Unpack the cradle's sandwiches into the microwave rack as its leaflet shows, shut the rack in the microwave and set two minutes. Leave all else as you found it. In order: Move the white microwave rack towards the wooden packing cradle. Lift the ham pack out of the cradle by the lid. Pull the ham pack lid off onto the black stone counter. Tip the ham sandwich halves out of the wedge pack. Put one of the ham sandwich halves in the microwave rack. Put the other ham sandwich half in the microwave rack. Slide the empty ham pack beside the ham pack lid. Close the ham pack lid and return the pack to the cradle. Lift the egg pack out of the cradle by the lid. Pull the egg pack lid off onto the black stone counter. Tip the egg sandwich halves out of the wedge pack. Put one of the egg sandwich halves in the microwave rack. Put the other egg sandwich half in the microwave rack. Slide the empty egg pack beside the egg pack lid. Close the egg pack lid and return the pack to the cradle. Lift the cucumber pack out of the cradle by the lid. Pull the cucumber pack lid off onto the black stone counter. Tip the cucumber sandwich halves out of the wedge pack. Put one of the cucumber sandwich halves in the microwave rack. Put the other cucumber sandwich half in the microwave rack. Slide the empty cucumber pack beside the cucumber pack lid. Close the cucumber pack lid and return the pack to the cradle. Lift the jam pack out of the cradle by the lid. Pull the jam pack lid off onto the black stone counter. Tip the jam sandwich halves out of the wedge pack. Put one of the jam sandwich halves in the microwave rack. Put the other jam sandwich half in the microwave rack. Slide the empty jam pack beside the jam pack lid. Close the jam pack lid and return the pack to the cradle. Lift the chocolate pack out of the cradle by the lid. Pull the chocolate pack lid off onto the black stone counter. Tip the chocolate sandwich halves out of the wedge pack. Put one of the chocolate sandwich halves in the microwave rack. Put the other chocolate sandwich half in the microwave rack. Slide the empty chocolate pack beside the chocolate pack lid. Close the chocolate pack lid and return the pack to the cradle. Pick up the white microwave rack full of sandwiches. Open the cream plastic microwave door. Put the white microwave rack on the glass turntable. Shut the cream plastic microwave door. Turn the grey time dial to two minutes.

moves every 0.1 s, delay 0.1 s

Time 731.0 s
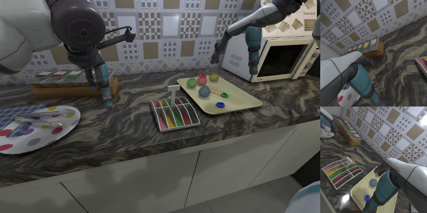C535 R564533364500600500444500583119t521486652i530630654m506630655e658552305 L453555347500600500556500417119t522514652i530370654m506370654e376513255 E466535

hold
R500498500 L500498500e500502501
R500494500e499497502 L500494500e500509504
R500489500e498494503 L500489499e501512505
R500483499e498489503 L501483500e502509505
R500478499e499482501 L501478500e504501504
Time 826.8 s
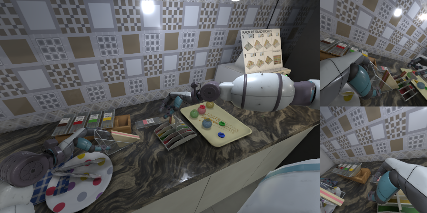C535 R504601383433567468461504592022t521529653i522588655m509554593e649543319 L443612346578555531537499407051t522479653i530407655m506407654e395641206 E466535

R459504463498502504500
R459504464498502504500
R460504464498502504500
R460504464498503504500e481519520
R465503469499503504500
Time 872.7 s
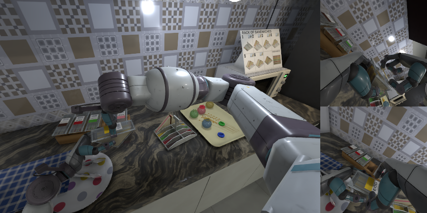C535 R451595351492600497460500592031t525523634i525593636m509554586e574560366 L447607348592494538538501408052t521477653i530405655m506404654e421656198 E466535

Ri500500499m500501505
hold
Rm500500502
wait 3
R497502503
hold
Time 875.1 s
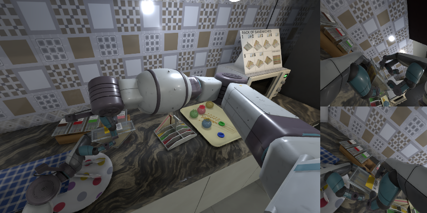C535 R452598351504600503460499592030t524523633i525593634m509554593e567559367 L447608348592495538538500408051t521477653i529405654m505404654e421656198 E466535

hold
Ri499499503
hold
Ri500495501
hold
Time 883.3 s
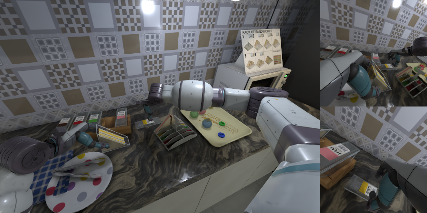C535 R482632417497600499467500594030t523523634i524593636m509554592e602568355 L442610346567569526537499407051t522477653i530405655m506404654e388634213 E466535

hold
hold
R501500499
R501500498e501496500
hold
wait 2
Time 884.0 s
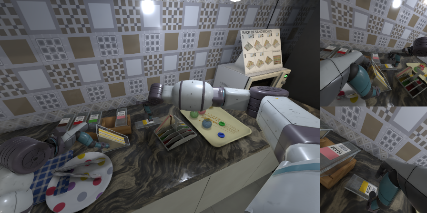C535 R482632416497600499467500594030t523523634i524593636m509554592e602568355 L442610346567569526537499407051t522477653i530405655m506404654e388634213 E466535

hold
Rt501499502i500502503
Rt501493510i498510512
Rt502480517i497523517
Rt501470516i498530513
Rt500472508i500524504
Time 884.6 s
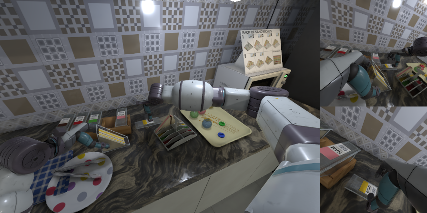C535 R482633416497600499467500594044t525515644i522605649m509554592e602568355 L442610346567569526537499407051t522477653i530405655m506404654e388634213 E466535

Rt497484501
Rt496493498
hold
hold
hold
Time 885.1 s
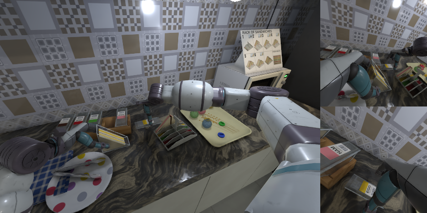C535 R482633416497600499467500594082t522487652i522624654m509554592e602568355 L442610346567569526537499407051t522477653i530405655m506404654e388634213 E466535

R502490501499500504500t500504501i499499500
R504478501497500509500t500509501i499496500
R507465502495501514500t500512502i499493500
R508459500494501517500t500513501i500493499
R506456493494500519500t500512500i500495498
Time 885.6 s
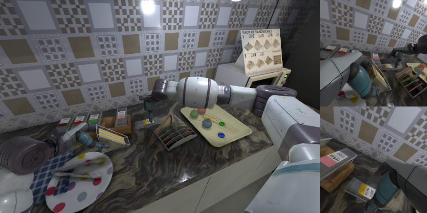C535 R483625416487599495467500595071t521495653i521618656m509554592e608565352 L442610346567569526537499407051t522477653i530405655m506404654e389634213 E466535

R503459481494500519500t500511500i500494499
R498469465494500515500t500510500i500493500e528487485
R494479452495500511500t500510500i500490500
R491487445497500509500t500510500i500489500
R490489443497500508500t500509500i500489500
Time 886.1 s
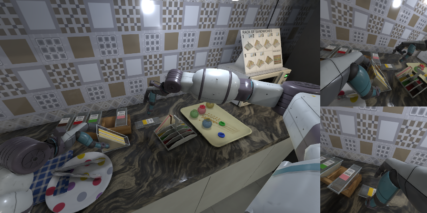C535 R482606403460591487468500595048t521512654i521606655m509554592e621559345 L442610346567569526537498407051t522477653i530405655m506404654e388634213 E466535

R491491443497499507500t500509500i501489500
R491491443497499506500t500509500i501489500
R491492444497500506500t500509500i501489500
R490492446497500506500t500509500i501489500
R492494456497499505500t500510500i501489500
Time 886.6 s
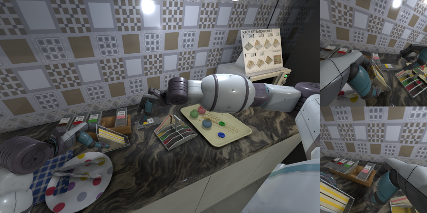C535 R477601374449585484468499595026t521525654i522589655m509554592e628558340 L442610346567569526537499407051t522477653i530405655m506404654e388634213 E466535

R494495468498499504500t500511500i501489500e501496499
R497497482t500511500i500495500e502498499
R498498491t500509500i501495500e500499500
R500501497t500505500i501496500
R500500499t500503499i500496499
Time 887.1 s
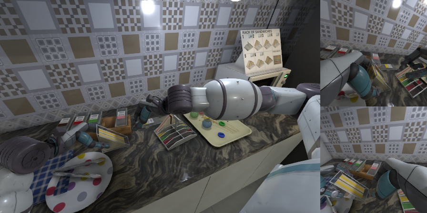C535 R474599360445581482468499595004t521541654i524576655m509554592e629558340 L442610346567569526537499407051t522477653i530405655m506404654e388634213 E466535

Rt501513496i502487496m500500498
Rt500503499i500498499m499500500
Rt501509497i501492498m500500498
Rt501507498i501494498m500500496
Rt501513495i502487495
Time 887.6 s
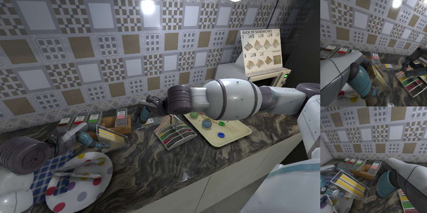C535 R474599359445581481468500595000t522549652i525568653m508554592e629558340 L442610346567569526537499407051t522477653i530405655m506404654e388634213 E466535

Rt499494502i499506502m500500503
hold
Rt499493502i499507502
Rt500496501
R499499500t500499500i500501500 L500499499
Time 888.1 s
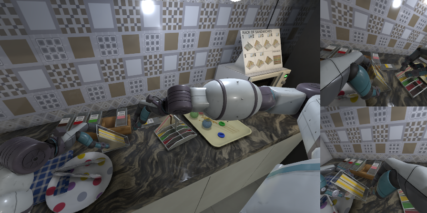C535 R474599359445581481468500595000t521545653i524572655m509554593e629558340 L442610346567569526537499407051t522477653i530405655m506404654e388634213 E466535

hold
hold
hold
R496506498498500504500
R492512497497500508500 L501499500500500501500
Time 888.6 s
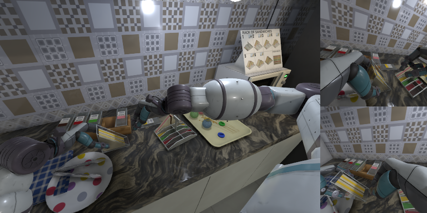C535 R473599359444581481468500595000t521544653i524573655m509554593e628558340 L442610346567569526537499407051t522477653i530405655m506404654e388634213 E466535

R490515497496500509500 L501493500497500506500
R491513498497500508500 L501485500495500512500
R494509498498500506500 L502479501494500516500
R497505498 L503481501493500517500
R499501499 L504480502493500517500
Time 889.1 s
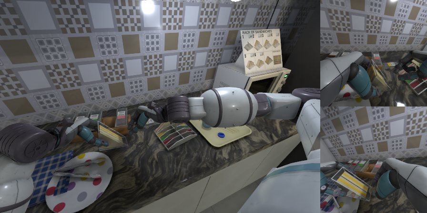C535 R469604358435572477467500595000t521544653i524573655m509554593e629562339 L442605346555581521537499407051t522477653i530405655m506404654e384628221 E466535

R499500500500501501500 L504480502493500517500
L506481502493500517500
L506483503493500516500
L504488502495500510500
hold
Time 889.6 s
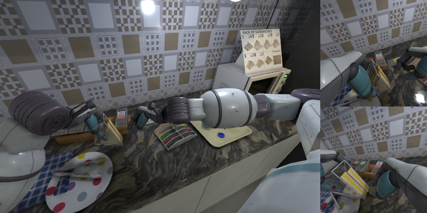C535 R468604358434572478468500595000t521544653i524573655m509554593e628562339 L443597347529595511538499408051t522477653i530405655m506404654e380613240 E466535

L500500499
R499499499500500499500 L499501499500501499500
R499499499501500497500 L497506499503501494500
R499499500502500494500 L495513498505500488500
R498499499503500493500 L494518497507500484500
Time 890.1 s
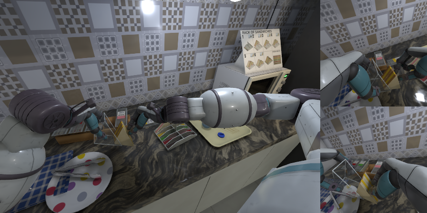C535 R468604358436574478468500595000t521544653i524573655m509554593e628562339 L443598347533594511537498407051t521477653i530405655m506404654e380612241 E466535

R497498499504499492500 L494517497507500483500
R498499499504500492500 L495518498507500483500
R499499500503500492500 L497518499507500483500
R499499500503500492500 L498519499507499484500
R499499500503500492500t501500501 L499519499507499484500
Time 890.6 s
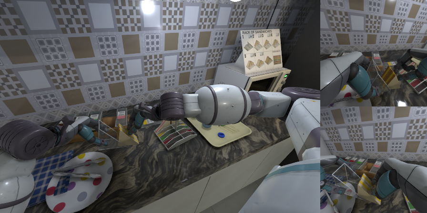C535 R468604358446583483468499595000t521544653i524573655m509554593e623563343 L442606346558579521537498407051t521477653i530405655m506404654e384627223 E466535

R498499499504500492500 L500519500507500483500
R498500499503500492500 L500517500507500484500
R499499500502500495500 L500511500505499490500
R501498500t500500499 L500504500
hold
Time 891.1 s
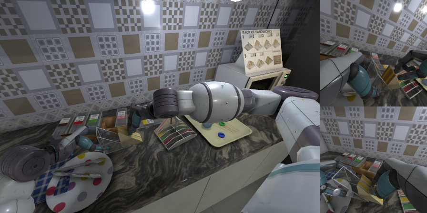C535 R468604358456589487468498595000t522544654i524573655m509554593e617564347 L442613346573562529537499407051t521477653i530405655m506404654e392638209 E466535

L501500500500500499500
hold
hold
hold
hold
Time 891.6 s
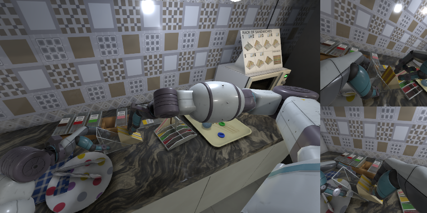C535 R468604358456589487468498595000t522544653i524573655m509554593e617564347 L442613346574561529537499407051t521477653i530405655m506404654e393639208 E466535

hold
R500500503t500495500i499505500
R499501506501500500500t500491500i499508500e499498501
R498501507t500489500i499511500e498497502
R498501506501501500500t500490500i499510500
R498500505 L500499500
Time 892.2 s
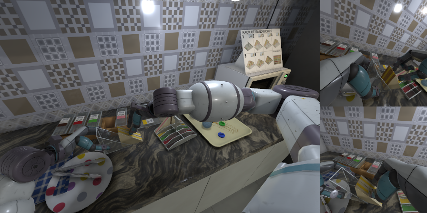C535 R468603360456589488468497595013t521535653i523582655m509554593e617563348 L442613346574561529537499407051t521477653i530405655m506404654e393638208 E466535

R498501503
R495500500
R491500497
R487500495
R485500494
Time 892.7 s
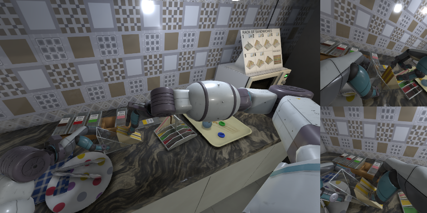C535 R465604360456589488469497595020t521530653i523586655m509554593e614564349 L442613346574561529537499407051t521477653i530405655m506404654e392638208 E466535

R486500494
R488499494t500499501
hold
hold
R501500500
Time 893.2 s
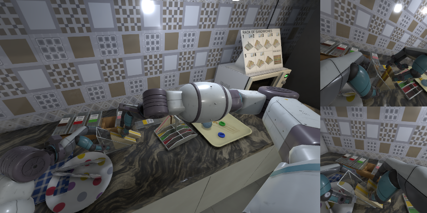C535 R460603358456589488469497595020t521530654i523586655m509554593e607567352 L443613346574561529537499407051t521477653i530405655m506404654e393638208 E466535

hold
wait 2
Rt500505499i500497500
Rt500507499i500496500
Ri500496500
Rt500504500i500496500
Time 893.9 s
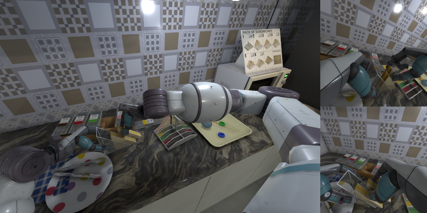C535 R460603358456589488469497595016t521533653i523584655m509554593e608567352 L443613346574561529537499407051t521477653i530405655m506404654e393638208 E466535

Ri500496500
Rt500502500i500496500
Rt500503500i501496500
Rt500499500i501495500
Rt500502499i500498499m500500499
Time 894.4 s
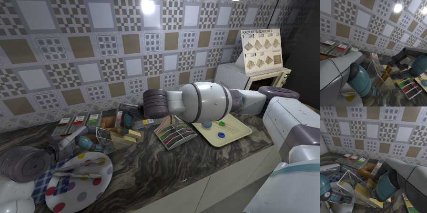C535 R460603358456589488469497595010t521537653i523579655m509554593e608567352 L442613346574561529537499407051t521477653i530405655m506404654e393638208 E466535

Rt500505498i500495498m500500497
Rt501509498i500495498m500499496
Rt501507499i501495499m500500496
Rm500500496
Ri501494499m500500496
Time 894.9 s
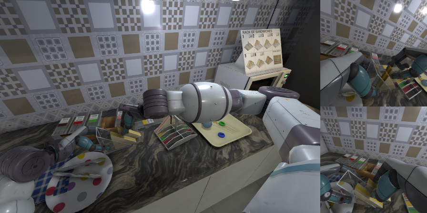C535 R460603358456589488469497595007t521539652i523577654m509554589e608567352 L443613346574561529537499407051t521477653i530405655m506404654e393638208 E466535

Rm500500496
Rt501506499i501493499m500500496 Lt505462489i499526494m501512498
hold
Rt501507498m500500496
R502497501
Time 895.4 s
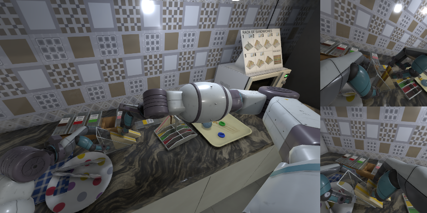C535 R460603358456589488469497595006t522539653i524576655m509554583e608567352 L443613346574561529537499407051t521477653i530405655m506404654e393638208 E466535

R504493502
R508484503i501493498m500501498
R512474504
R520468510500499501500
R529471517499498502500e535475482
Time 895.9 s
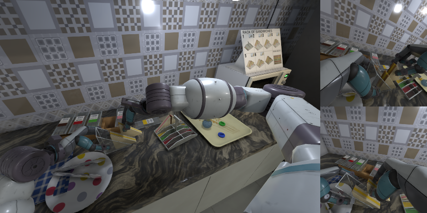C535 R463597359456589489469497595005t522540652i524576655m509555579e611564351 L443613346574561529537499407051t522477653i530405655m506404654e393638208 E466535

R538478524498497503500e545474473
R544486529497496504500e550476466
R548492533497496505500e550478461
R549493535497495506500
R548492535497495506500 L500500500501500498500
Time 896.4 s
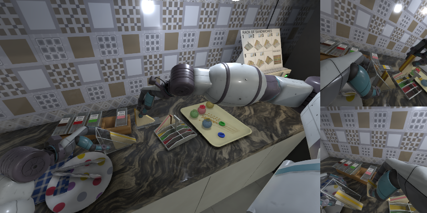C535 R482587371452586483464498593005t522540652i524576655m509555579e632552337 L442613346574561529537499407051t522477653i530405655m506404654e393639208 E466535

R548493535496496505500 L500504500502500494500
R548495534496496505500 L500505500504500492500
R549498534497497505500 L500504501504500491500
R550502532498498505500 L501504500503500492500
R551506531497499505500 L501502501502500495500
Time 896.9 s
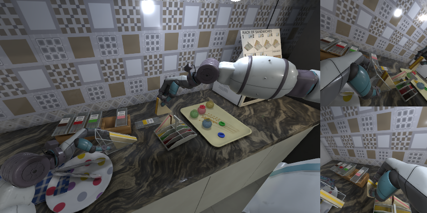C535 R506584388446580475457499590005t522540652i524576655m509555579e648543321 L443614346579552531537499407051t522477653i530405655m506404654e396642205 E466535

R550508530497500505500
R550510529497500504500e510496485 L500500500501500499500
R542517524498500504500e507499489
R527531515498500503500e503503496
R512538507498500502500
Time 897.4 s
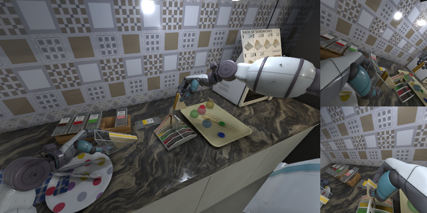C535 R531588402440574471456500590005t522540652i524576655m509555579e654539312 L443614346582548532537499407051t522477653i530405655m506404654e398643203 E466535

R500534501
R496524498
R496513497500501500500
R499505498
hold
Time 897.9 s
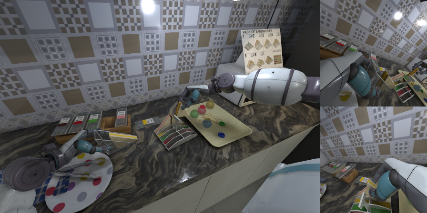C535 R533603403438572469456500590005t522540652i524576655m509555579e653541313 L443614346582548532537499407051t522477653i530405655m506404654e398643203 E466535

hold
hold
hold
hold
L500499500
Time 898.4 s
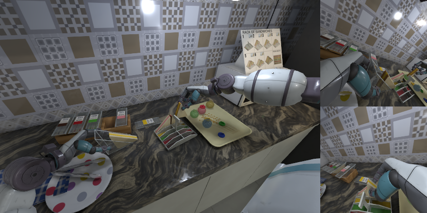C535 R533603403438572470457500590005t522540652i524576655m509555579e653541313 L443614346582548532537499407051t522477653i530405655m506404654e398643203 E466535

hold
hold
hold
R499510500499500502500
R498521500498500503500 L500500500
R499531500497500505500
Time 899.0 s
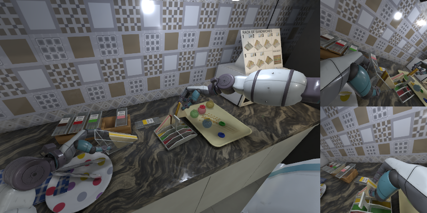C535 R533604403437572470457500590005t522540652i524576655m509555579e653541314 L443614346582548532537499407051t522477653i530405655m506404654e398643203 E466535

R500533501497500506500
R501529501497500505500
R501521500
R500514499
R499510498501500498500
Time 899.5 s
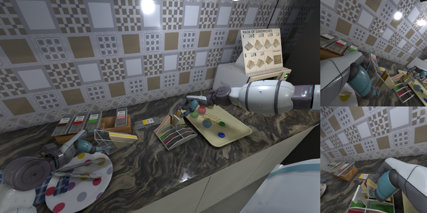C535 R532618403432565466456501590005t522540652i524576655m509555579e650545317 L443614346582548532537499407051t522477653i530405655m506404654e398643203 E466535

R498507499502500496500t502506499
R498505499503500495500
R497504498503500495500
R497502497503500495500
R497502498503500495500
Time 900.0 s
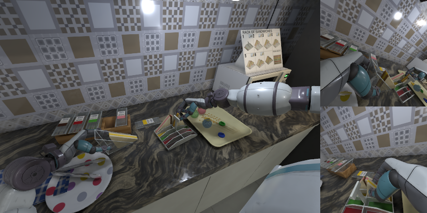C535 R532622403436570468456501590006t523540653i524576655m509555579e650545318 L443614346582548532537499407051t522477653i530405655m506404654e398643203 E466535

R497501499504500495500
R497501499503500495500
R498501499502500496500
R499501499
R499501499501500499500
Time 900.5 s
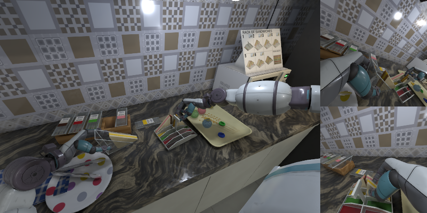C535 R530623402442577472456500590006t523540653i524576655m509555579e650545318 L443614346582548532537499407051t522477653i530405655m506404654e398643203 E466535

R500500499501500499500
hold
hold
hold
Rt500503499i500497499
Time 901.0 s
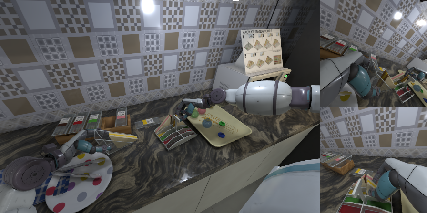C535 R530623402443578473456499590006t523540653i524576655m509555579e650545318 L443614346582548532537499407051t522477653i530405655m506404654e398643203 E466535

Rt500501500i500499500
Rt500499500i500501500
hold
Rt500499500i500501500
Ri500501500 Lt503462488
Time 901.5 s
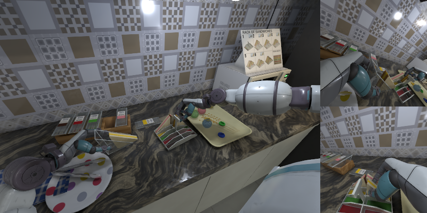C535 R530623402443578473456499590008t522538653i524577655m509555579e650545318 L443614346582548532537499407051t522477653i530405655m506404654e398643203 E466535

Rt500495500i499505500m500500501
Rt500490500i499510500m500499506
Ri498510499m500499505
Rt500495500m500499509
Rt499499500i499504500m500500508
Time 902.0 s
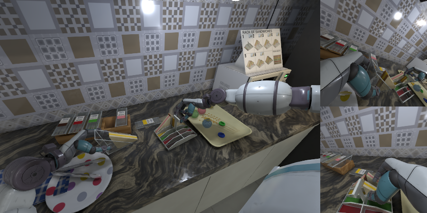C535 R530623402443578473456499590021t522528653i523586654m509554584e650545318 L443614346582548532537499407051t521476653i530405655m506404654e398643203 E466535

Ri499503500m500500507
R502497502m500500503
R508489504i500501500m500500502
R509477505i500499500
R506465503i500498500
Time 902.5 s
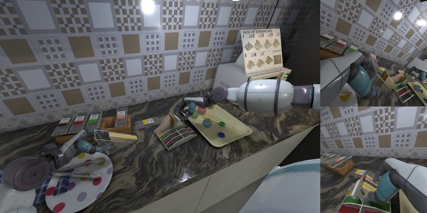C535 R532620403443578473456499590023t521528653i522590654m509554592e650544317 L443614346582548532537499407051t521476653i530405655m506404654e398643203 E466535

R496459496
R486459488499500502500
R474469478498501504500
R467483470498502505500
R463494465498503506500
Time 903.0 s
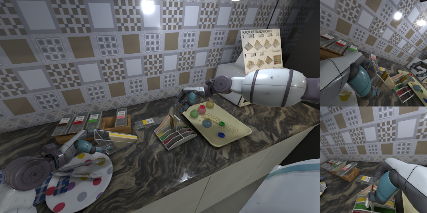C535 R526603397440575472457499591022t521528653i522588654m509554593e653540313 L443614346582548532537499407051t521476653i530405655m506404654e398643203 E466535

R462497465497503506500
R461499465497503506500
R459500466498503506500
R458503466498502506500
R458504467498502505500
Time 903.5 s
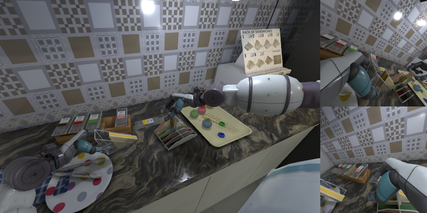C535 R505601380432568473463499593022t521528653i522588654m509554593e651541315 L443614346582548532537499407051t521476653i530405655m506404654e398643203 E466535

R458505469498502504500
R457505469498502504500
R458505469498502504500
R458505469498502505500e478520524
R463504473498502504500
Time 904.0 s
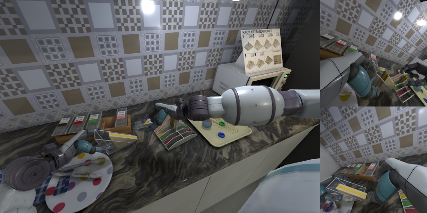C535 R484604363426562473466499594022t521528653i522588654m509554593e644550325 L443614346582548532537499407051t521476653i530405655m506404654e398643203 E466535

R472502480499501503500
R483503487499501502500
R491501493
R496500497
R499500499
